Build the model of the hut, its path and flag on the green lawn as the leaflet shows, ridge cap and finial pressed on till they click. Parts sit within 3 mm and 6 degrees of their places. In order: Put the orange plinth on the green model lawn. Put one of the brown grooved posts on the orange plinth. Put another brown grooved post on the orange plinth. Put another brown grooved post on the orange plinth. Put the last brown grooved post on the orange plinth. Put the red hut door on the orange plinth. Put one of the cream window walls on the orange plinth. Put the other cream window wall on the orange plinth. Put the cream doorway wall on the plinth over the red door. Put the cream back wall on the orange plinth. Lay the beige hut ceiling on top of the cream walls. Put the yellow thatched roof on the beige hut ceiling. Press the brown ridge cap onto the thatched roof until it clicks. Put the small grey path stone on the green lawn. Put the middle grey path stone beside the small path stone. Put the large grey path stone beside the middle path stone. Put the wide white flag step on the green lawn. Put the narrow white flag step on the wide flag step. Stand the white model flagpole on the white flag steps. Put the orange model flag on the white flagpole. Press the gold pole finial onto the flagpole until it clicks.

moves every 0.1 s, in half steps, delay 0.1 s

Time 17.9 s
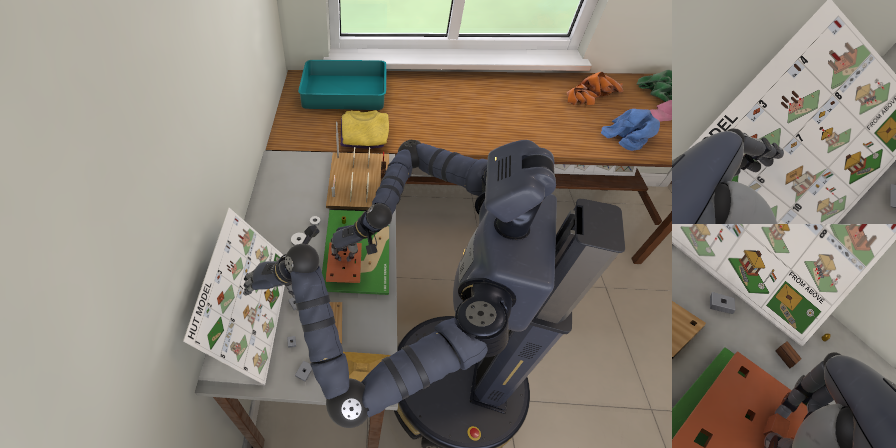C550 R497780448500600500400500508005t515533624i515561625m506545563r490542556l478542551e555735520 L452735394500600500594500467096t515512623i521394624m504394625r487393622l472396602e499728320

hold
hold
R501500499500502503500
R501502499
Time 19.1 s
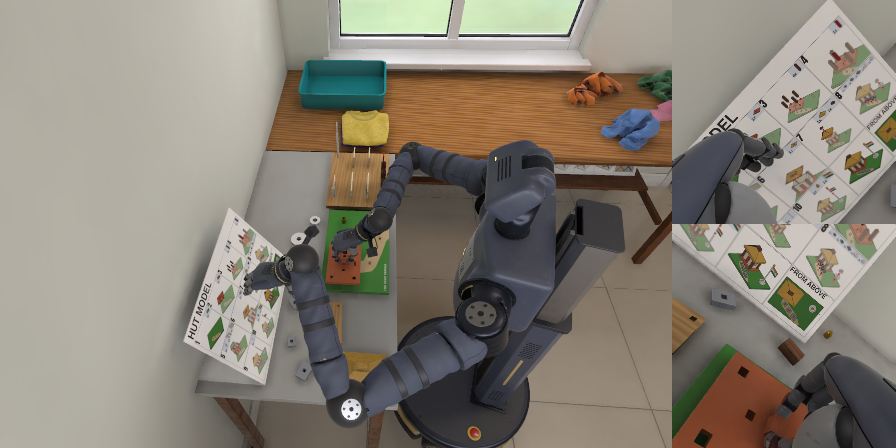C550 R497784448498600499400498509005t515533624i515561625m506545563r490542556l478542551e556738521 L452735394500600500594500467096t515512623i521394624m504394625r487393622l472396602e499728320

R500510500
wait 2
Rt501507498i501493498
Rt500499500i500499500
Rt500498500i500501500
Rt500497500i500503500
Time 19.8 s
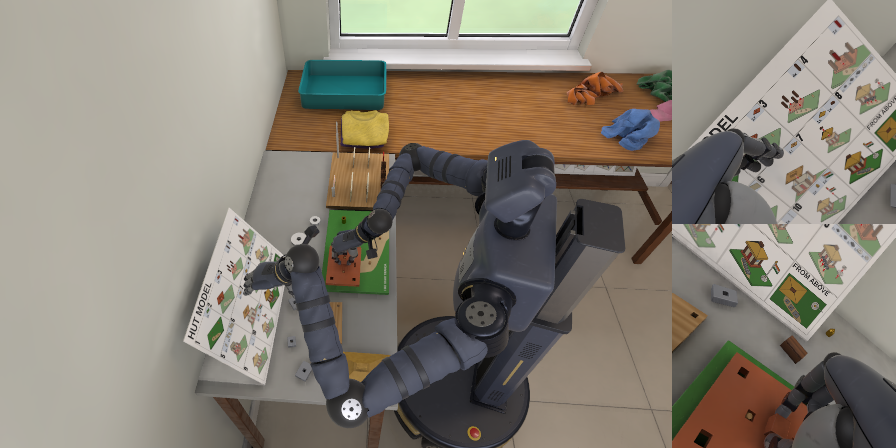C550 R496785448498600499400498509007t515531624i515561626m506545563r490542556l478542551e556739520 L452735394500600500594500467096t515512623i521394624m504394625r487393622l472396602e499728320

Rt500497500i500504500
Rt500496500i500505500m500500502r500499502l500499501
Rm500497504r501497503l501498505
Rm500500505r500498506l500499503
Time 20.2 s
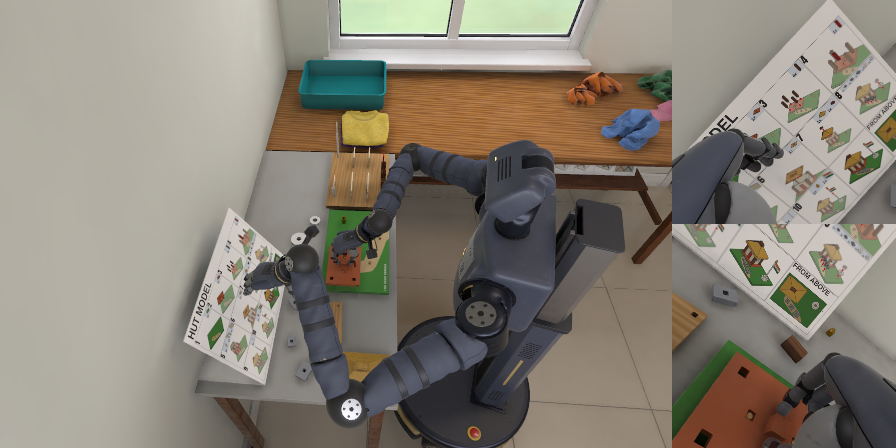C550 R496785448498600499400498509013t515528624i515566625m506545564r490542557l478542551e556739520 L452735394500600500594500467096t515512623i521394624m504394625r487393622l472396602e499728320

Rt500499500m500498505l501498505
Rm500500503r500500503l500500503
R501490499m500498504r500500502
R500474500r500500502l500500502
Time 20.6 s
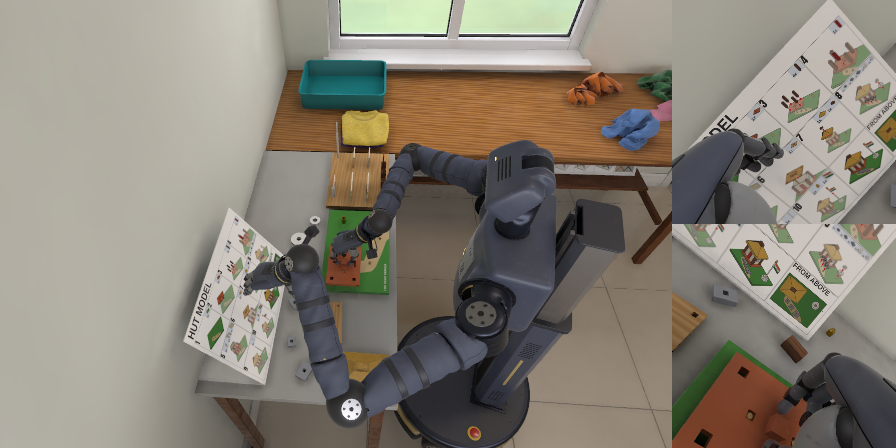C550 R497785448498600499400498509014t515526624i515568625m506543569r490540562l478540557e556739520 L452735394500600500594500467096t515512623i521394624m504394625r487393622l472396602e499728320

R507460513t500497500i499502500m500500502r500500502
R517456534m500501502r500500502
R528460560r500500502l501500501
R537468581501498499500m500501502e571470559
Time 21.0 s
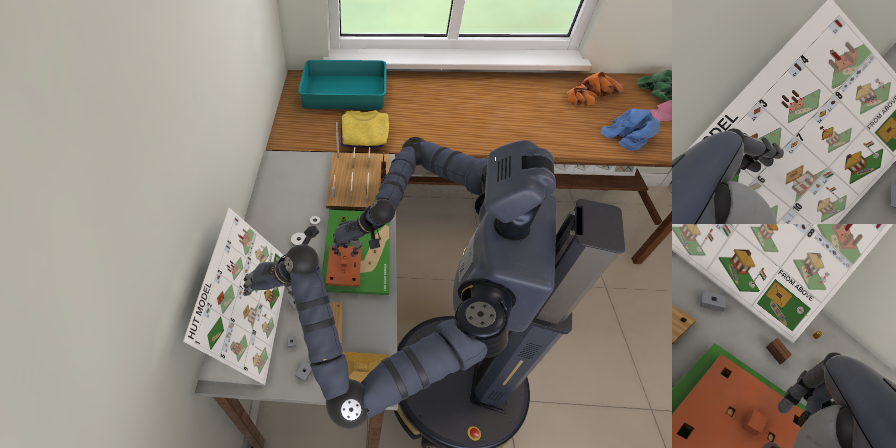C550 R500775455498600499400498509018t515524624i515570626m506542572r490540565l478540559e562734527 L452735393500600500594500467096t515512623i521394624m504394625r487393622l472396602e499728320

R544474591l500499501e590468563
R548480595e605472559
R548486595499500499500m500501501e614476551
R550490594e620476542
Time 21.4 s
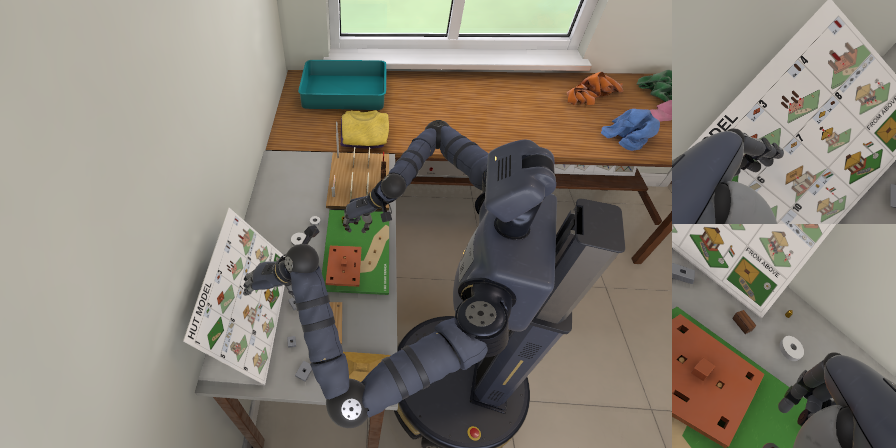C550 R509771473498600500400498508018t515524624i515570626m507543573r490540566l478539560e578729537 L452735394500600500594500467096t515512623i521394624m504394625r487393622l472396602e499728320

R551490595l501500500e623472531
R551490595501498499500
R551490595
R551492595500500497500
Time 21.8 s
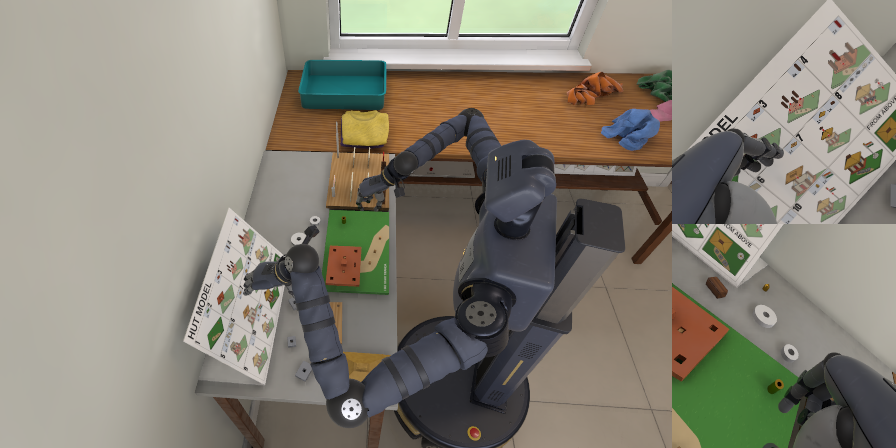C550 R520769494499600500400499507019t515524624i515570626m507544574r490540566l479539560e605723544 L452735394500600500594500467096t515512623i521394624m504394625r487393622l472396602e499728320

R551494593
R550498588
R539504571501498499500
R522516543
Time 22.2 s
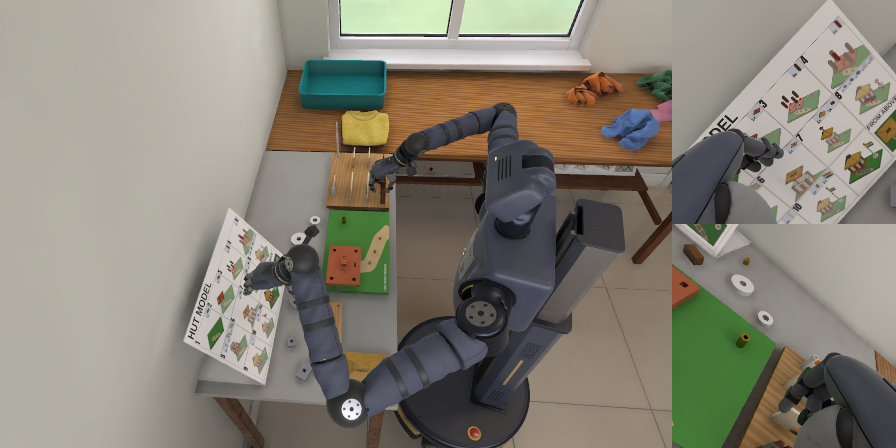C550 R532768516500600500400500506019t515524624i515570626m507544574r490540566l479539560e632716541 L452735394500600500594500467096t515512623i521394624m504394625r487393622l472396602e499728320

R508518520
R501510507
hold
hold
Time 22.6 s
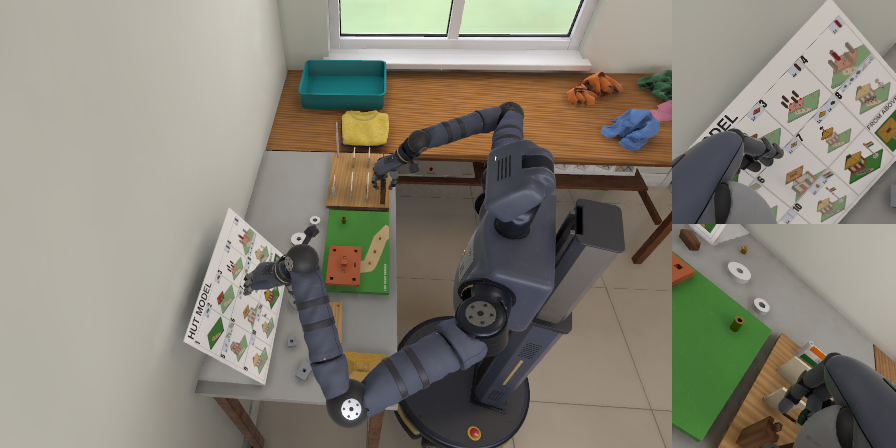C550 R533771519500600500400500506019t515524624i515570626m507544574r490540566l479539560e634716541 L452735394500600500594500467096t515512623i521394624m504394625r487393622l472396602e499728320

R500508500
R499516501
R499520501
R500518500
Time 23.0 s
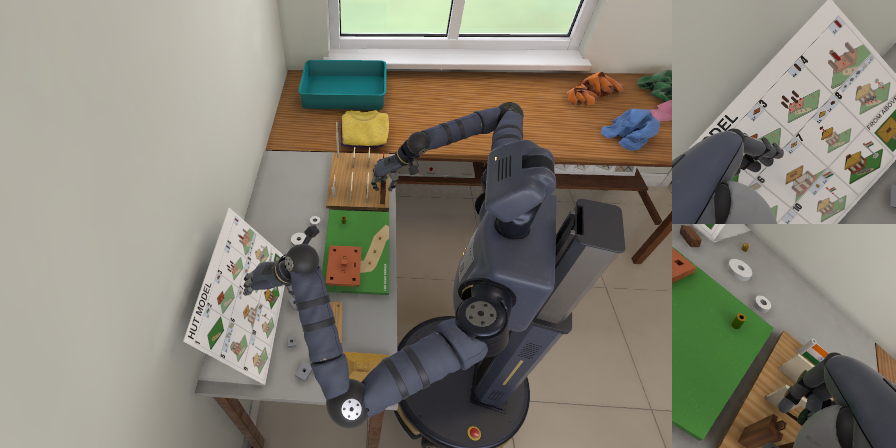C550 R533773519500600500400500506019t515524624i515570626m507544574r490540566l479539560e634716541 L452735394500600500594500467096t515512623i521394624m504394625r487393622l472396602e499728320

R500516500
R500512500
R500506500
hold
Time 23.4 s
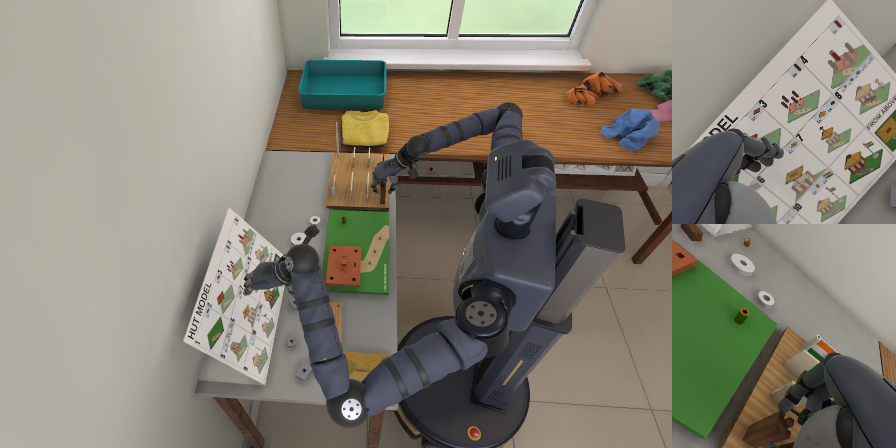C550 R533776519500600500400500506019t515524624i515570626m507544574r490540566l479539560e633716541 L452735394500600500594500467096t515512623i521394624m504394625r487393622l472396602e499728320

hold
Rt500505500i500494500
hold
Ri500494500
Rt500504500i501494500
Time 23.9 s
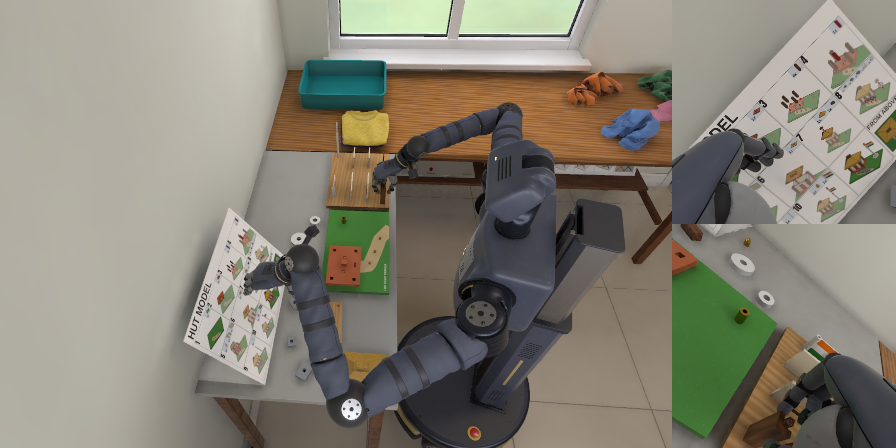C550 R533776519500600500400500506012t515528624i515565626m507544574r490540566l479539560e633716541 L452735394500600500594500467096t515512623i521394624m504394625r487393622l472396602e499728320

Rt500504500i501494500
Ri501494500
Rt500499500i500497500
Rt501505499i501494498m500500499l500500499
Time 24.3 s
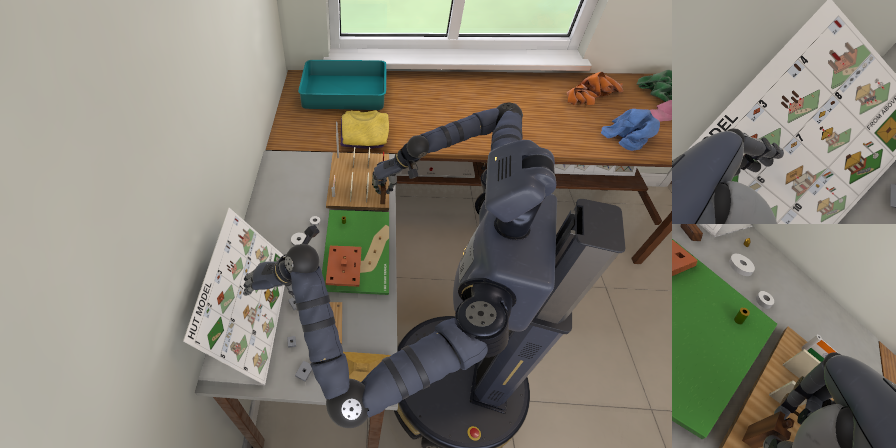C550 R533776519500600500400500506007t515530624i516560626m507544574r490540566l479539560e633716541 L452735394500600500594500467096t515512623i521394624m504394625r487393622l472396602e499728320

Rt502511497i502489496m500500497r500500497l500500497
Rt502516495i502487494l501500497
R500492500i502488495m500500497r500500497
R500478500i502486495m500500497r500500497l501501497
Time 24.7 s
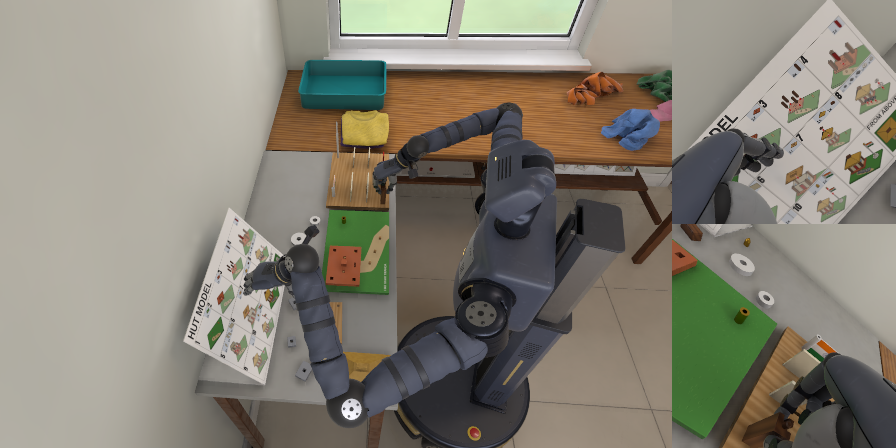C550 R533776519500600500400500506005t515531624i516558625m507544572r490540563l479539557e633716541 L452735394500600500594500467096t515512623i521394624m504394625r487393622l472396602e499728320

R494466489t501514496m500500497
R486462472m500500497r500500497l500500498
R472462449m500500497r500501497l500500498
R458468423
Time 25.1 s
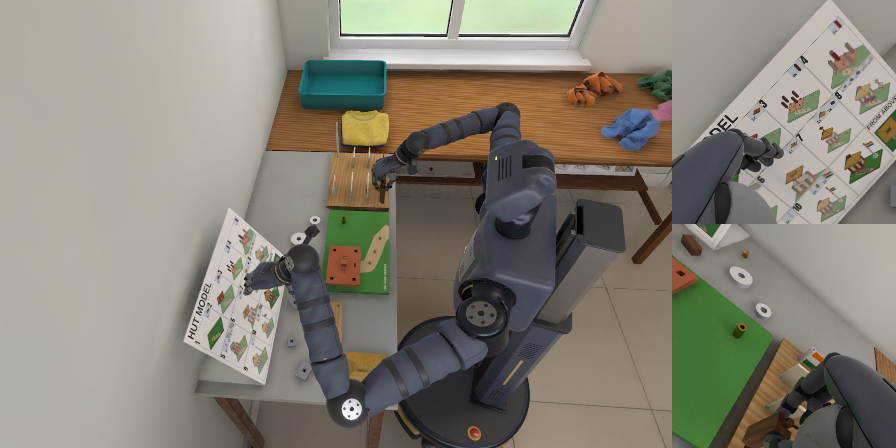C550 R531769515500600500400500506005t515531624i516559625m507544568r490540560l479540554e632716542 L452735394500600500594500467096t515512623i521394624m504394625r487393622l472396602e499728320

R453478409500502500500m500500497r500501498l500501498e401516516
R453486403
R455490402m500500497r500501498
R459496398
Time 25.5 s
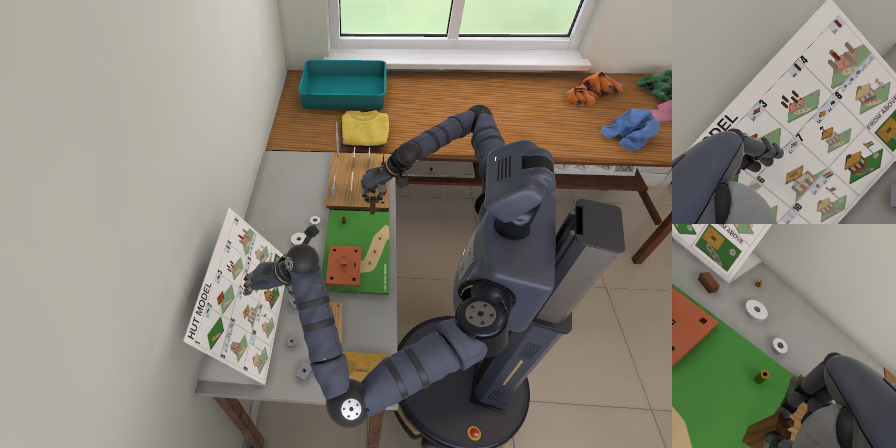C550 R521764494500600500400500507005t515531624i516559625m507544565r490541558l479540552e611720544 L452735394500600500594500467096t515512623i521394624m504394625r487393622l472396602e499728320

R462498398m500501498r499501499l500501499
R464500398
R469500396e380508458
R470502395r500502499e382502445
